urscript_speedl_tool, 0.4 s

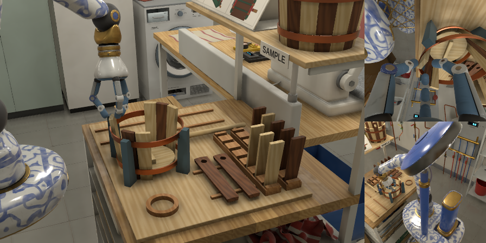R -193 502 1079, 4 95 -30, 100 -6 -4, 33, tips 0 -25 147, 21 12 147, -21 12 146. Base. Camera 1565, -1 44 90, 100 2 0

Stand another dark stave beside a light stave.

speedl(in_tool([0.003, 0.136, -0.039, -0.32, 0.13, -0.87]), a=5)
rq_move(195)
set_thumb([0.000, 0.000, 0.000])
set_index([0.000, 0.000, 0.000])
set_middle([0.000, 0.000, 0.000])
set_base([0.000, 0.000, 0.000])
